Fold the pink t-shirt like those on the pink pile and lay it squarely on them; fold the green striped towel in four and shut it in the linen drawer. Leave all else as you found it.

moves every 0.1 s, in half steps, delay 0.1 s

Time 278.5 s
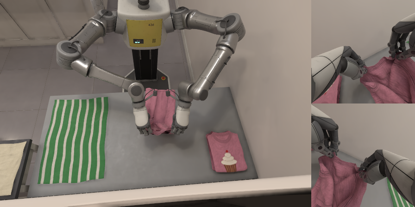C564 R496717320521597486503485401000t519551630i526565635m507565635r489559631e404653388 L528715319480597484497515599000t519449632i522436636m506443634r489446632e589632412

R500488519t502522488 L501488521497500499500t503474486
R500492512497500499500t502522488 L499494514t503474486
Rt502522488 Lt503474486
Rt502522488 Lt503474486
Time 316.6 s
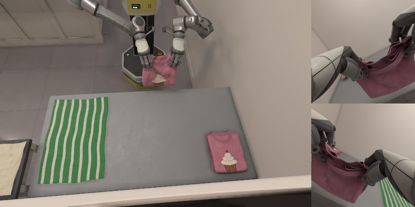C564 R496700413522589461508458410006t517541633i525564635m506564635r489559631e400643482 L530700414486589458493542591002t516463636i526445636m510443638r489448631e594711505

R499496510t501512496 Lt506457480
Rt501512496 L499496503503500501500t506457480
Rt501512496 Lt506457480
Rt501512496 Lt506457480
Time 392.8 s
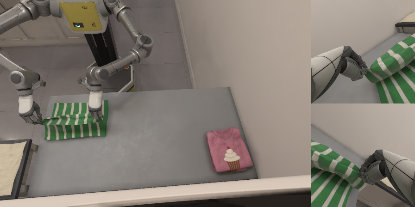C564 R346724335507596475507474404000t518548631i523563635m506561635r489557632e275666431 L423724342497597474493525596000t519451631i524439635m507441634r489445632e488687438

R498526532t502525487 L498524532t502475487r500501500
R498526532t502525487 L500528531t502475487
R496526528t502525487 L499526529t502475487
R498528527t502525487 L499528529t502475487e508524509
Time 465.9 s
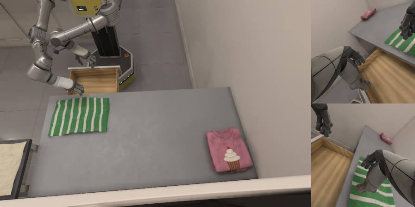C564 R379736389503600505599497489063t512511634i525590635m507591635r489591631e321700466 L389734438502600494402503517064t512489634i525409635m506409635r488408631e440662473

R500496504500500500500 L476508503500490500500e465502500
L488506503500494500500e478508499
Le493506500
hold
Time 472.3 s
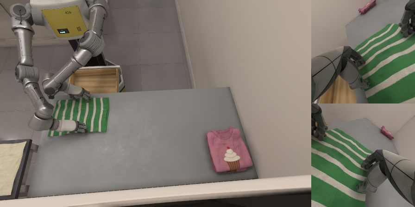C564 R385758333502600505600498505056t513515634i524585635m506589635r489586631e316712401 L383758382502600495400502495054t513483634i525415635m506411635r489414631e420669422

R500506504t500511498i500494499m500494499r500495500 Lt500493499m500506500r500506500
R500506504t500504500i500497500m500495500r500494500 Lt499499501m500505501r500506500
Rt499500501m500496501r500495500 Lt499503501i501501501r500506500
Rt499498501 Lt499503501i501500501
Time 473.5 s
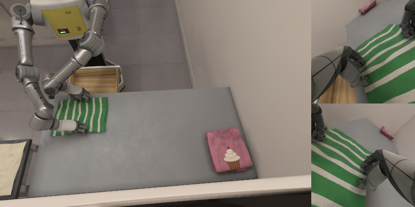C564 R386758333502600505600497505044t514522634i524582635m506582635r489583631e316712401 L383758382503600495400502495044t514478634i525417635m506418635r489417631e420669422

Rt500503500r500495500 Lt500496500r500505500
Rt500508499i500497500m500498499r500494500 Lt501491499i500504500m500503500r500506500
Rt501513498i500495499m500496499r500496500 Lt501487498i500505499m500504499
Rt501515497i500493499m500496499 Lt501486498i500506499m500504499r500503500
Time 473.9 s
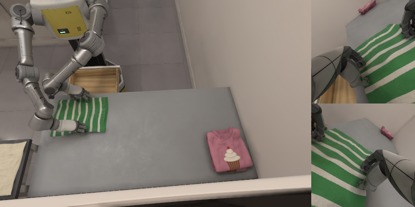C564 R385758333502600505600498505043t514522634i524580635m506582635r489579631e316712401 L383758382502600495400502495043t514478634i525420635m506419635r489421631e420669422

Rt501516497i500491499m500494499r500499500 Lt500488498i499506499m500505499r500503500
R500504504500500500500t500509499i500494500r500498500 Lt500495499r500503500
Rt499502500i500498500r500496500 Lt499500500i500501500r500503500
Rt498497501m500497501r500495500 Lt499503501m500502501r500503500
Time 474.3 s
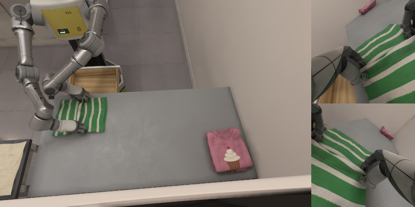C564 R386759333503600505600497505019t517539631i524571634m506576633r489576631e316712401 L383759382503600495400503495023t516465632i524427634m506424634r489425631e420669422

Rt498495502r500496500 Lt499504502i501499501m500501501
Rt498495502i500501501m500499501 Lt499505502
Rt498493502i500503501m500501501r500502500 Lt499506502i500498501m500500501r500498500
Rt498490502i500504501m500502501r500505500 Lt498508501i500498500m500499500r500496500
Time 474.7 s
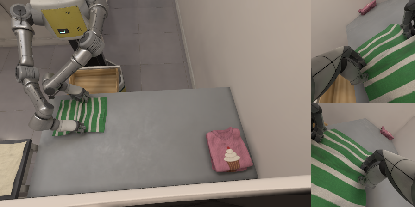C564 R386759333503600505600497505021t516536632i524572635m506574634r489571631e316712401 L383758382503600495400503495025t516466633i525426635m506425635r489428631e420669422

Rt498489502i500504501m500503501r500506500 Lt498509501i500498500r500495500
Rt498489502i501503501 Lt498509501m500499501
Rt498489501m500503501 Lt498509501m500499501
Rt498492502i500499500m500500501r500498500 Lt499504501r500502500
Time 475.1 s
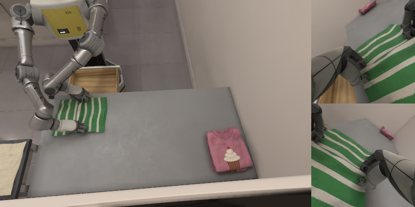C564 R386758333502600505600497505030t515530633i525576636m506576635r489577631e316712401 L383758382503600495400503495031t515471633i525424635m506424635r489423631e420669422

Rt499493502m500499501r500498500 Lt500498500i500502500r500505500
Rt499496501i500498500m500500501r500499500 Lt500492499i500505499m500501500r500505500
Rt500504499i500495499m500498499r500497500 Lt501487497i499507498m500503499
Rt500505499i500495499r500494500 L501506502t500489498i499505499r500502500
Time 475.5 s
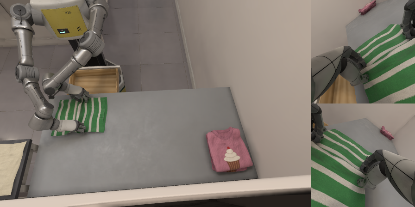C564 R386758333502600505600497505031t515528634i525574636m506576636r489575631e316712401 L383758382503600495400502495026t516468633i525427635m506424635r489428631e420669422

Rt500503499i500497499r500494500 Lt500496499i500502500
Rt500501500 Lt499501501i500499501m500502501r500502500
Rt499499500i500501500 Lt499503501m500501501
Rm500500501 Lt499504502i500498501
Rt499498501 Lt499504501r500502500
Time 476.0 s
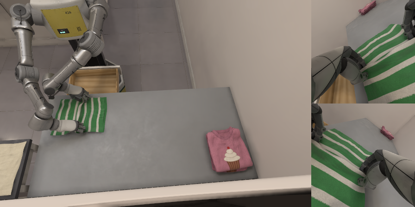C564 R385758333502600505600498505026t515530633i525571635m506574635r489569631e316712401 L383758382503600495400503495019t516463632i524430635m506426634r489430631e420669422

Rt500500501 Lt499502501i501500500m500502500
Rt500506499i500497500m500499500 Lt499501500i500501499
Rt501512497i499493499m500497499r500499500
Rt501511497 Li500501500
Rt500509498i499495499m500496500r500498500 Lt499499500i500502500m500502500
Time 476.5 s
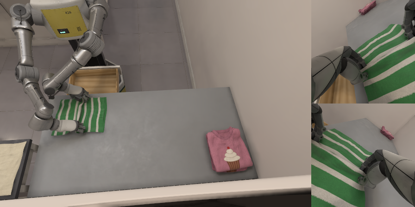C564 R385759333502600505600497505016t517537632i524566634m506572634r489568631e316712401 L383758382503600495400503495019t516464632i524430634m506427634r489432631e420669422

Rt500507498i500496499m500496500 Lt500491498i500505499m500504500
Rt500509498i500495499m500496500r500498500 Lt501483494i499510497m500507498
Rt500511496i500493498m500495499 Lt502475490i499513496m500509498
Rt500513495i499492497m500494498r500498500 Lt502478490i499512496m500509497r500502500
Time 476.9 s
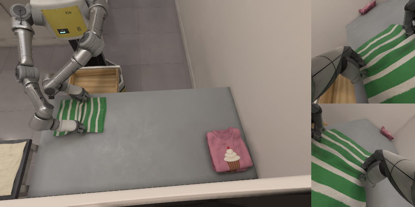C564 R385759333503600505600497505006t518543631i524563634m506569634r489566631e316712401 L383759382503600495400503495006t518456630i524436633m507430633r489432631e420669422

Rt500513495i499491497m500494499r500498500 Lt501480491i499512496m500507498
Rt501516494i498490497m500495499 Lt501481491i498513496m500506499r500503500
Rt501519491i498487495m500494498r500498500 Lt501480491
Rt502521491i498486495m499493498r500497500 Lt501480490i498514495m499507498r500502500
Rt502522490i498485494m499493498 Lt502478490i498515495m499508498r500503500
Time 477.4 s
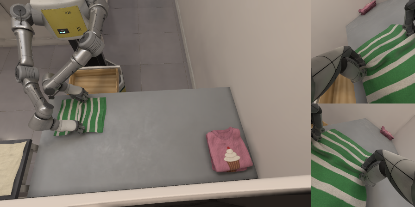C564 R385759333503600505600497505002t518545631i524562634m507565633r489564631e316712401 L383759382503600495400503495001t518453630i524436634m507434633r489435631e420670422

Rt502522490i498484494m500493498r500497500 Lt502478490
Rt502523489i498483493m500492497r500496500 Lt502478489i498516494
Rt502524489m500492497 Lt502477488i498517493m500509497r500502500
Rt502524488i498483493 Lt502477488
Rt502524488i498482493m500492497 Lt502477489
Rt502524488r500497499 Lt502477489
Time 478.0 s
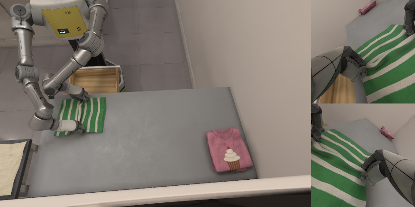C564 R385758333503600505600497505001t518546631i525562634m507564634r489562632e316712401 L383758382503600495400503495001t518453631i526436634m506435634r489439631e420669422

Rt502525488m499491497 Lt502477489
Rt502525488r500496499 Lt502477489
Rt502525488i496482493 Lt502477488
Rt503526488m500490496 Lt502477488
Rt503526487r500496499 Lt502477488
Rt503527487i497481492 Lt502477488
Rt503527487 Lt502477488
Rt503527487 Lt502477488
R499504503t503527487 Lt502477488
R499500503t503527487i499480491 L501500502t502477488
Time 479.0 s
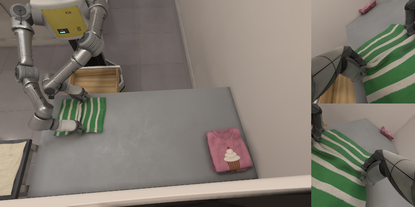C564 R385758333503600505600497505001t518546632i523562635m506563635r488559632e316712401 L383758382503600495400503495001t518452631i526436634m506435634r489439631e420670422

R499496503t503527487r500497500 L501494502t502477488
R499488503t503527487m500490496 L501486502t502477488
R500480504t503527487 L502478503t502477488i496517493r500501500
R500472504t503527486i495481492 L500472504t502476488
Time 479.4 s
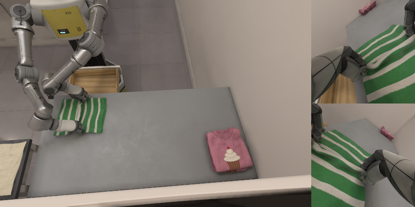C564 R385757333502600505600497505000t518546632i527561635m507564636r488557632e315712401 L383757382503600495400503495000t518452631i526437634m506435634r489439631e420669422

R499468505t503527487 L500470504t502476488
R500466504t503527486 L501468502t502476488
R500466504t503528486i494481492m499487495r500499500 L501466502t502476488i498518493m500509496
R500464504t503528486 L501466502t502476488
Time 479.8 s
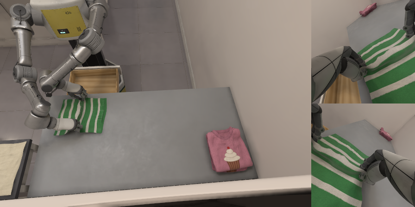C564 R385751333502600505600497505000t518546632i527560635m507564636r488556632e314710400 L383751382503600495400503495000t518452631i524436634m506435635r489440631e421665422

R500464504t503528486i495480491 L501466502t502476488m500510496
R499464503t503529486i497478491 L501466502t502476488
R499466503t503529486r500499500 L501466502t502475487
R500468504t503529485 L500468504t502475487i497518493m499510496r500501500
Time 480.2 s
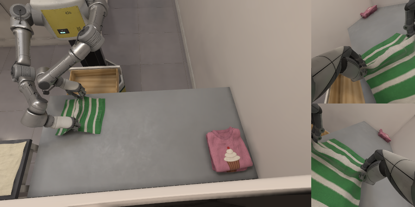C564 R385744333502600505600497505000t518546633i524561636m507562636r488556632e314707399 L383744382503600495400503495000t518453631i525437635m507435635r489440631e422660423

R500470504t503530485i498477490m499488495r500499500 L499470503t502475487
R500474504t503530485 L499474503t502475487
R500476504t503530485 L501478502t503475487i498519492m500510496e493480504
R500482504t504531485r500499500 L502484503t503474487e490480503
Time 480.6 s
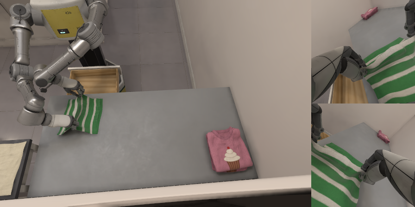C564 R385739333502600505600497505000t518545633i523561636m507561636r488554632e314705399 L383739382503600495400503495000t518453631i524437635m506436635r489441631e422657424

R499486503t504531485 L501486502t503474487e490482503
R499492503t504531484 Lt503474487
Rt504531484m498488494 Lt503474487r500501500
Rt504531484 Lt503474486m500511495
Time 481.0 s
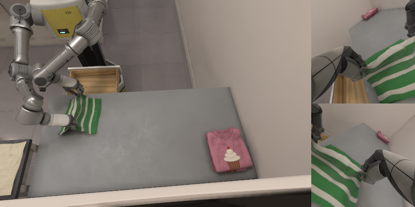C564 R385737333502600505600497505000t518546633i523561636m507561636r488554632e314704398 L383737382503600495400503495000t518453632i525437635m506436635r489441631e421652425

Rt504531484 Lt503474486
Rt504531484 Lt503474486
Rt504531484 Lt503474486
R500494504t504531484 L500494504t503474486
R502488503t504531484 L500488504t503474486
R502480503500502500500t504531484 L500482504t503474486
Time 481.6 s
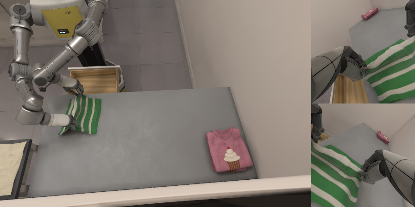C564 R385737333502600505600497505000t518546633i523561636m506561636r488554632e314704398 L383737382503600495400503495000t518453632i525437635m507436635r489442631e421652425

R500478504t504531484 L501480502t503474486
R498478504t504531484 L501478502t503474486
R499478503t504531484 L501476502500502500500t503474486
R499476503t504531484 L502476503t503474486
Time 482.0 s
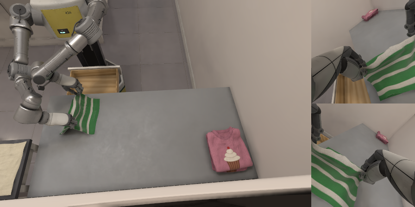C564 R385733333502600505600497504000t518546633i523561636m506561636r488554632e313702398 L383733382503600495400503495000t518453632i525437635m507436635r489442631e421650426

R500474504500502500500t504531484 L504474502t503474486
R498472504t504531484 L504474502500502500500t503474486
R498472504500502500500t504531484 L502474503t503474486e498478508
R498472504500502500500t504531484 L502474503500502500500t503474486e495472510
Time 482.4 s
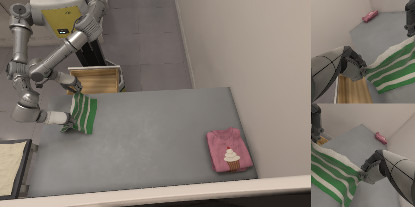C564 R385728333503600506600497503000t518546633i523561636m506561636r488554632e313700397 L383728382503600495400503497000t518453632i525437635m507436635r489442631e422647427

R498474504500504500500t504531484 L504472502500504500500t503474486e495472510
R496474505500504500500t504531484 L504474502500504500500t503474486e500480507
R498476504500504500500t504531484 L505476501500504500500t503474486
R497478502500506500500t504531484 L507480503500506500500t503474486
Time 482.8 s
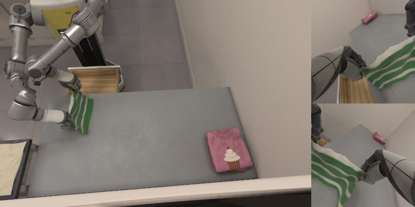C564 R384723333503600506600497501000t518546633i523561636m506561636r488554632e312698397 L384723382503600495400503499000t518453632i525437635m507436635r489442631e421641429

R495480503500508500500t504531484 L507480503500508500500t503474486
R491482505498510501500t504531484 L511480503500510500500t503474486
R489482505498514501500t504531484 L515482502500514500500t503474486
R484482505500522500500t504531484 L522484501500520500500t503474486
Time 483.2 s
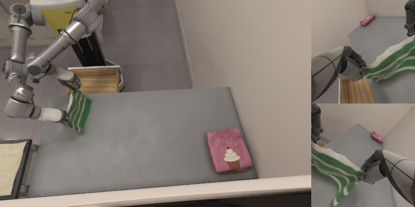C564 R383719333503600505600497496000t518546633i523561636m506561636r488554632e310698397 L385719382502600495400503504000t518453632i525437635m507436635r489442631e423638430

R483482506500526500500t504531484 L526484501500526500500t503474486
R480484510500530500500t504531484 L531484497498530501500t503474486
R478486511500532500500t504531484 L533484496498532501500t503474486
R478488514500532500500t504531484 L535486495500534500500t503474486
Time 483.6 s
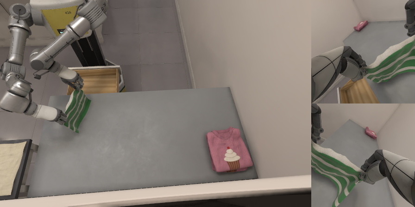C564 R379716334503600504598498479000t518546633i523561636m506561636r488554632e304702397 L390716382501600495402503521000t518453632i525437635m507436635r489442631e430634433

R478490514500534500500t504531484e465520505 L534488494499534498500t503474486
R481492514500532500500t504531484 L531492493500532500500t503474486
R482494513500530500500t504531484 L530494491500530500500t503474486e548508513
R483496515502528499500t504531484 L529496490500530500500t503474486
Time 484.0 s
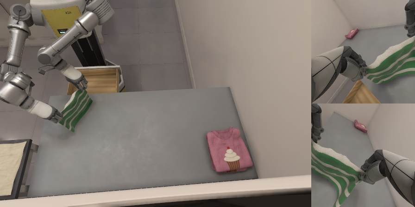C564 R375714336505600503590497456000t518546633i523561636m506561636r488554632e296707398 L396714380500600494410503543000t518453632i525437635m507436635r489442631e440631438

R486498516500528500500t504531484 L526498489500528500500t503474486
R486498516500528500500t504531484 L524498490500526500500t503474486
R487496517500526500500t504531484 L524496490498526501500t503474486
R488498519501526502500t504531484 L524496490498526501500t503474486
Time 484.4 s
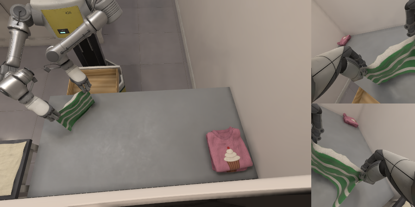C564 R372714338506600502579497439000t518546633i523561636m506561636r488554632e292711400 L402714377499600495420502561000t518453632i525437635m507436635r489442631e449632441

R491496520501526502500t504531484 L523498488500526500500t503474486
R493498519500526500500t504531484 L522498486500526500500t503474486
R493498519500524500500t504531484 L520498488500526500500t503474486
R494498520501524502500t504531484 L520498488498524501500t503474486
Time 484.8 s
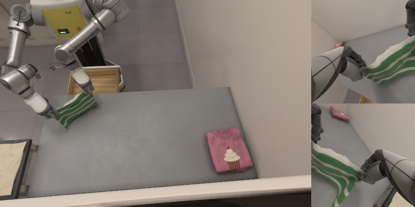C564 R370714341506600501567497425000t518546633i523561636m506561636r488554632e290714401 L406714374498600495433502574000t518453632i525437635m507436635r489442631e456633444

R494496520500524500500t504531484 L518498487498524501500t503474486
R495498519500522500500t504531484 L518496487498522501500t503474486
R495498519500520500500t504531484 L515496486500522500500t503474486
R497498518501520502500t504531484 L513498487500520500500t503474486
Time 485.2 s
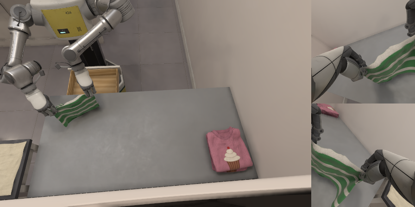C564 R368714345506600500553497415000t518546633i523561636m506561636r488554632e290717402 L410714371497600495447502585000t518453632i525437635m507436635r489442631e463635447

R497498518501520502500t504531484 L513498487498520501500t503474486
R499498517500518500500t504531484 L514498489498518501500t503474486
R499498517500518500500t504531484 L513498490498518501500t503474486
R499498517500516500500t504531484 L510498489500516500500t503474486
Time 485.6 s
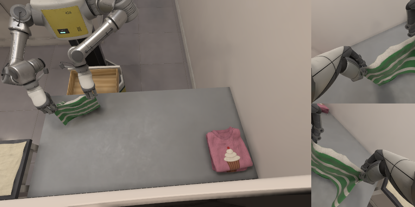C564 R368714348506600500541497409000t518546633i523561636m506561636r488554632e291718402 L413714368496600496459502591000t518453632i525437635m507436635r489442631e467637449

R500496516498514501500t504531484 L508498490500516500500t503474486
R499498514501514502500t504531484 L506498491500514500500t503474486
R498498513501514502500t504531484 L506498494498512501500t503474486
R500498512500512500500t504531484 L506498494498512501500t503474486
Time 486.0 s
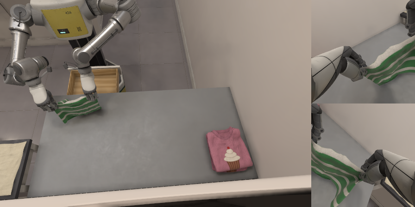C564 R368714351506600499530497405000t518546633i523561636m506561636r488554632e293719403 L415714366496600497470502595000t518453632i525437635m507436635r489442631e470639451

R502498511500510500500t504531484e498492497 L506498494498510501500t503474486
R501498509t504531484e495488496 L502496496500508500500t503474486
Rt504531484e496492498 Lt503474486
Rt504531484 Lt503474486
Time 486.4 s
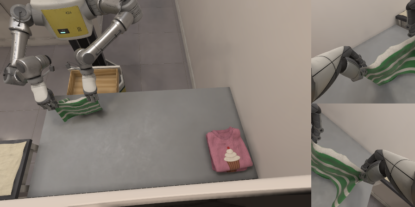C564 R368714353506600499524497403000t518546633i523561636m506561636r488554632e293718402 L416714364495600496476503597000t518453632i525437635m507436635r489442631e472641451

Rt504531484 Lt503474486
Rt504531484 Lt503474486
Rt504531484 Lt503474486
Rt504531484 Lt503474486
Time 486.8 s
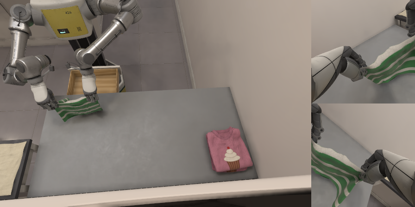C564 R368714353506600499524498403000t518546633i523561636m506561636r488554632e293718402 L416713364496600497477502597000t518453632i525437635m507436635r489442631e472640451

R500498500t504531484 Lt503474486
Rt504531484 Lt503474486
Rt504531484 Lt503474486
Rt504531484 Lt503474486
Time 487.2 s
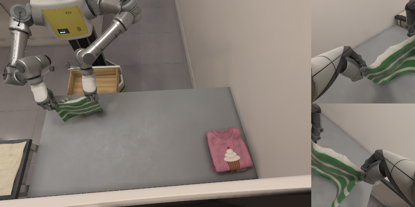C564 R368714352506600499524498403000t518546633i523562636m506561636r488554632e293718402 L416713364496600496477502597000t518453632i525437635m507436635r489442631e472640451

Rt504531484 Lt503474486
Rt504531484 Lt503474486
Rt504531484 Lt503474486
Rt504531484 Lt503474486
Rt504531484 Lt503474486 B496503498
Rt504531484 Lt503474486 B487509494
R499496505498502501500t504531484 Lt503474486 B476516489
Rt504531484 Lt503474486 B466523485
Rt504531484 Lt503474486 B457530482
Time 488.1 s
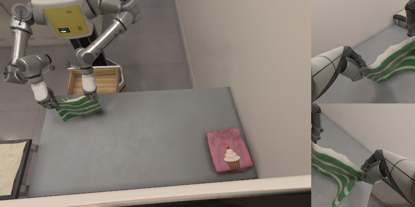C564 R367714357506600499522498402000t518546633i523562636m506561636r488554632e293718408 L415714367496600497478502598000t518453632i525437635m507436635r489442631e473640455

Rt504531484 Lt503474486 B451534479
Rt504531484 Lt503474486 B447537476
Rt504531484 Lt503474486 B445539475
Rt504531484 Lt503474486 B445539475
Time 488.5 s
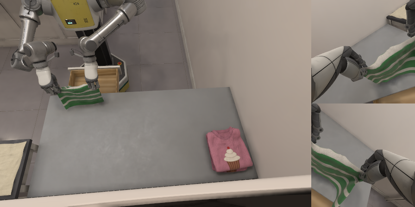C564 R366713379505600498516497401000t518546633i523562636m506561636r488554632e295718433 L415713387495600497484502599000t518453632i525437635m507436635r489442631e477640470

Rt504531484i498476489 Lt503474486 B448537476
Rt504531484 Lt503474486 B453532479
Rt504531484 Lt503474486 B460527483
Rt504531484i495477490 Lt503474486 B469521486
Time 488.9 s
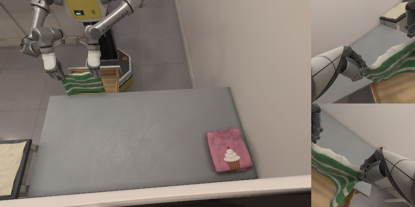C564 R366713402505600497509497400000t518546633i526561636m506562636r488554632e299718461 L416713407495600497491503600000t518453632i525437635m507436635r489442631e483640485

Rt504531484 Lt503474486 B480514491
Rt504531484 Lt503474486 B491507496
Rt504531484 Lt503474486
Rt504531484r500499500 Lt503474486
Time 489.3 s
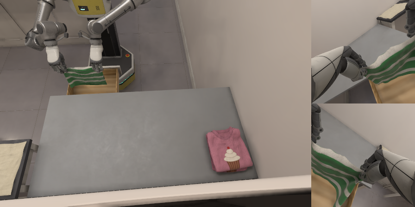C564 R367713412505600497506497400000t518546633i524561637m506561636r488554632e302718474 L417713416495600497493503600000t518453632i525437635m507436635r489442631e486641492

Rt504531484 Lt503474486
Rt504531484 Lt503474486
Rt504531484 Lt503474486
Rt504531484 Lt503474486
